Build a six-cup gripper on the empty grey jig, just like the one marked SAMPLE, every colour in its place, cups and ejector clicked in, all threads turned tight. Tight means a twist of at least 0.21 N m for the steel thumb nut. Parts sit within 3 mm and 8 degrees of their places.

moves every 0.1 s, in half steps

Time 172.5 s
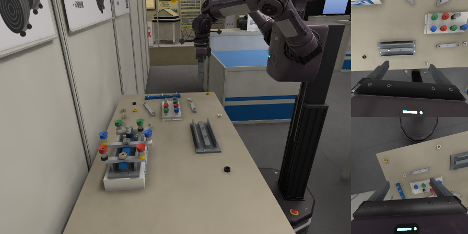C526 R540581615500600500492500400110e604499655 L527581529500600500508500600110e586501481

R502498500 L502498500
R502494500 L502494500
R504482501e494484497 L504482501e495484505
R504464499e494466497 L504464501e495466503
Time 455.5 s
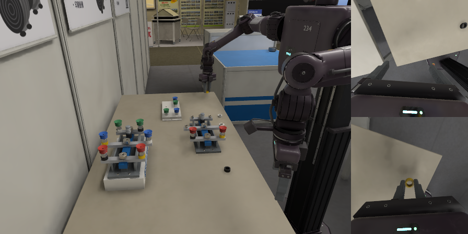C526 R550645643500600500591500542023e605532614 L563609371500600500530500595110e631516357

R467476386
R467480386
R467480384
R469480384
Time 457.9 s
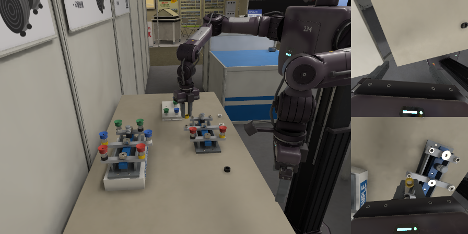C526 R509624505500600500591500542023e545528564 L563609370500600500530500595110e632517357

hold
hold
hold
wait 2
R503500505
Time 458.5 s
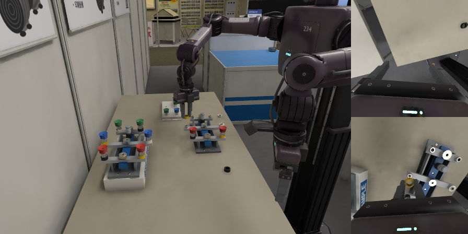C526 R509625504500600500591500542023e545528563 L563609370500600500530500595110e632517357

hold
hold
hold
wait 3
R502516502
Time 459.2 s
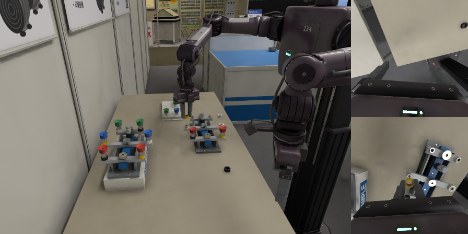C526 R509625505500600500591500542023e545528564 L563609370500600500530500595110e632517357

R502534502
R502542502
R502542502
R502532502
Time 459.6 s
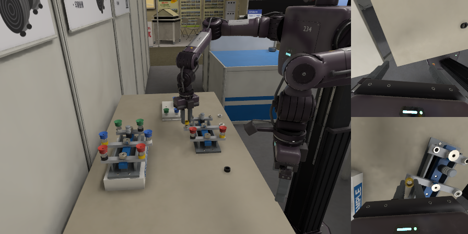C526 R509633505500600500591500542023e545533562 L563609370500600500530500595110e632517357

R502522500
R502516502
R502516502
hold
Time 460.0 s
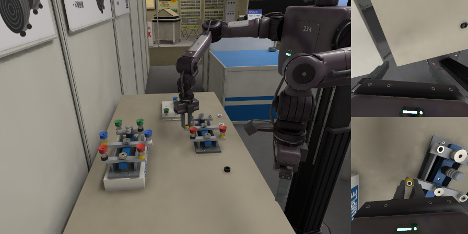C526 R509638505500600500591500542023e544535561 L563609370500600500530500595110e632517357

R502502502
hold
hold
R502500502
hold
hold
hold
R502498502
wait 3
R502500502500500500515
hold
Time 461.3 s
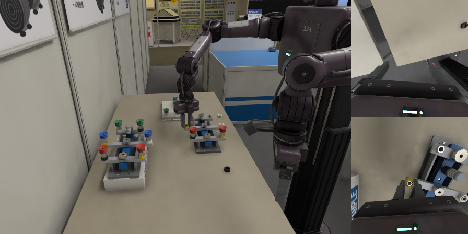C526 R509638505500600500591500542023e544535561 L563609370500600500530500595110e632517357

hold
hold
hold
hold
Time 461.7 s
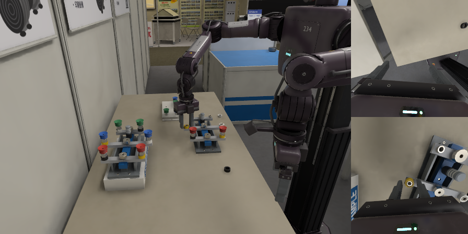C526 R509638505500600500591500542038e544535561 L563609370500600500530500595110e632517357

R502494502
R502482502
R502466500
R507438495
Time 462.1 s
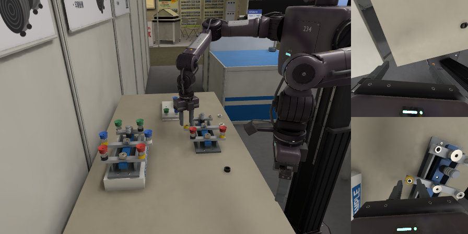C526 R509633505500600500591500542038e545534562 L563609370500600500530500595110e632517357

R515420482e499454496
R534436449e491452464
R553466417e486462435
R560494400e484486419
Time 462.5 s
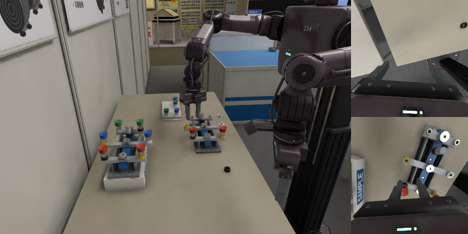C526 R517621491500600500591500542038e543524556 L563609371500600500530500595110e632516357

R562512396e486504417
R564520398
R564518400
R564518400
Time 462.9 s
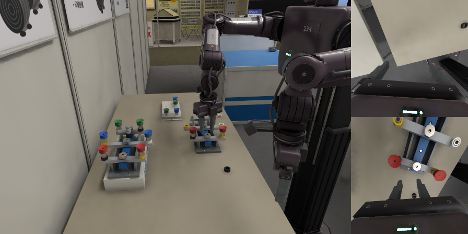C526 R531626468500600501591500542038e541527537 L563609370500600500530500595110e632516357

R562520398
R562524400
R559530406e527526403
R548540424
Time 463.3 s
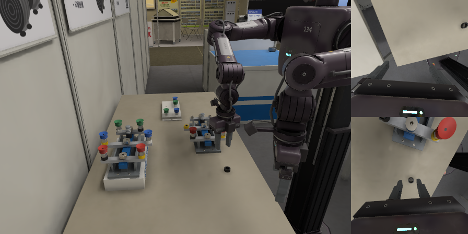C526 R544632446500600501591500542038e545533516 L563609370500600500530500595110e632517357

R534548449
R518544474
R507532493
R502516502
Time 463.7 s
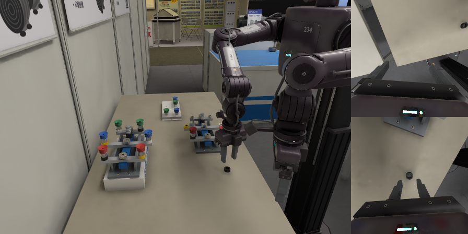C526 R547640440500600501591500542038e549539507 L563609370500600500530500595110e632517357

hold
hold
hold
R501514504
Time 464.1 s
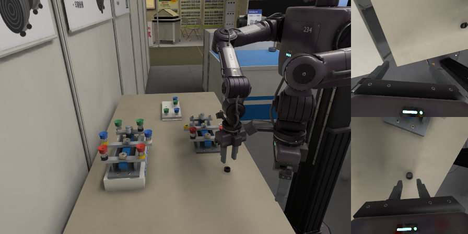C526 R547641440500600500591500542038e549540507 L563609370500600500530500595110e632517357

R499532506
R501542506
R501544504
R502536502
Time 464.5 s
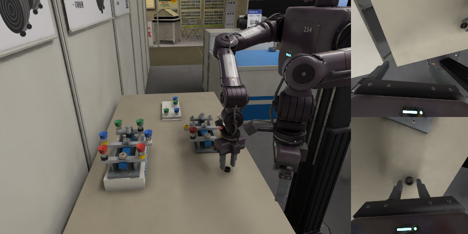C526 R547651441500600500591500542038e551545506 L563609370500600500530500595110e632517357

R502522502
R502510502
hold
hold
hold
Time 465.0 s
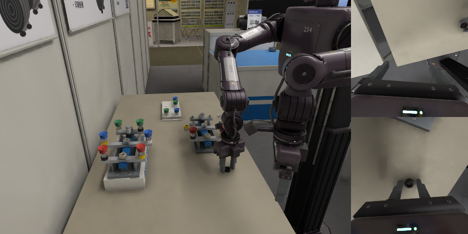C526 R547653441500600500591500542038e551547505 L563609370500600500530500595110e632517357

R502498502498500500462
hold
R502498502500500500500
hold
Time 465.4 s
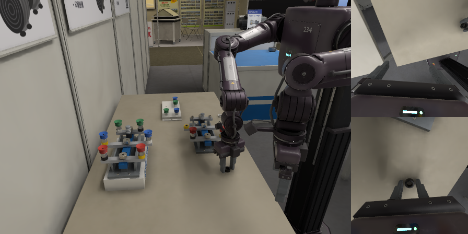C526 R547653441500600500591500542027e551547506 L563609370500600500530500595110e632517357

hold
R501498504
R501490504
R502476502
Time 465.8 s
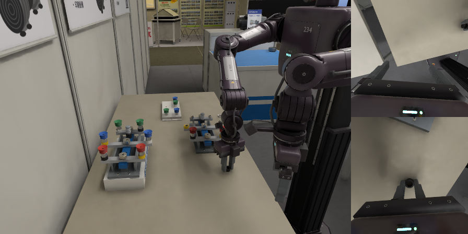C526 R547652441500600500591500542023e551547506 L563609370500600500530500595110e632517357

R502454502
R499430504e489458504
R500410510e485444518
R501398522500498500500e482434528
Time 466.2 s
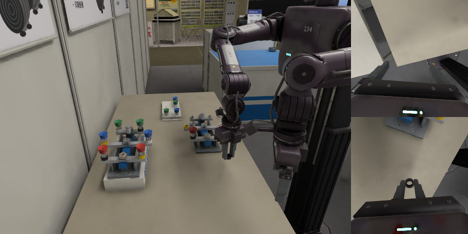C526 R547635442500600500591500542023e548538509 L563609370500600500530500595110e632516357

R499410548500494500500e481426548
R495440584500488500500e477436571
R493468610500482498500
R494486618500480498500
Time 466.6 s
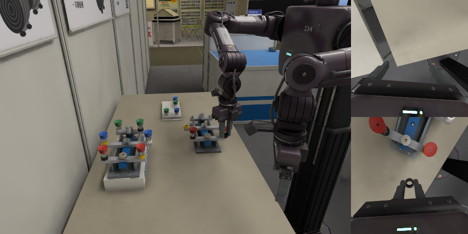C526 R545624460500600499586501552023e543524526 L563609370500600500530500595110e631516357

R494494618502478500500
R494496618502478500500
R494496616500478498500
R494496616500478498500
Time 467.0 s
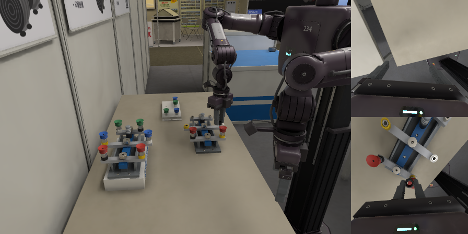C526 R544623486500600499576500566023e542521550 L563609370500600500530500595110e632516357

R494498618500478500500
R494498618500480500500
R494496616500480500500
R494496616502480500500
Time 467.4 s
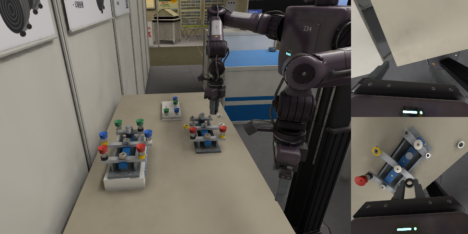C526 R542622509500600499566501575023e551520575 L563609371500600500530500595110e632516357

R496500607502482500500
R496504590500486500500
R496508566500492500500
R498512542
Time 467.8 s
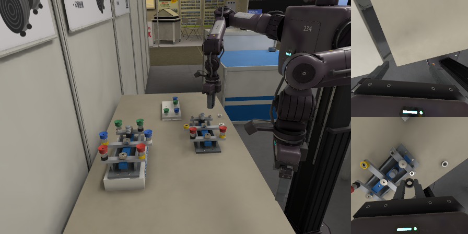C526 R541624529500600499557501582023e563522592 L563609371500600500530500595110e632516357

R499512522
R501506508
R502500502
hold
hold
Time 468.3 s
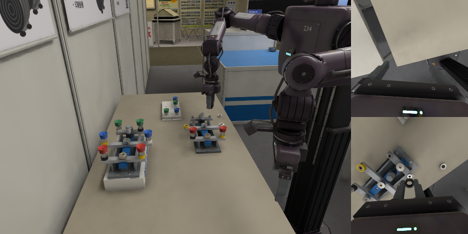C526 R541625531500600500557500582023e564523593 L563609370500600500530500595110e631516357

hold
hold
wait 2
R502510500
R504524501e493518495
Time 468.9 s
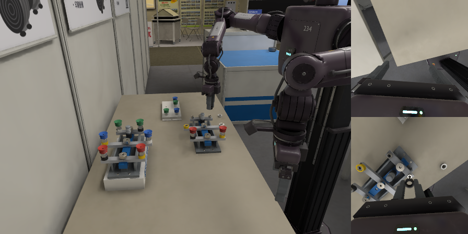C526 R541627531500600500557500582023e564523593 L563609371500600500530500595110e631516357

R502536502e491530493
R502542502
R502534502500500502500
R502524502e493518495
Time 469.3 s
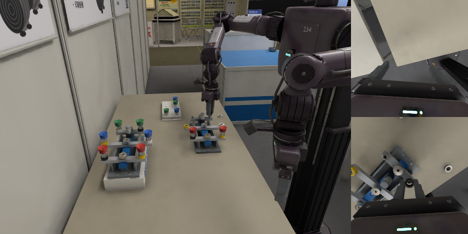C526 R541635531500600500557500582023e563528592 L563609371500600500530500595110e632517357

R504516501e496516497
R502514500e496514497
R502514500e497512495
R502512500e495506493
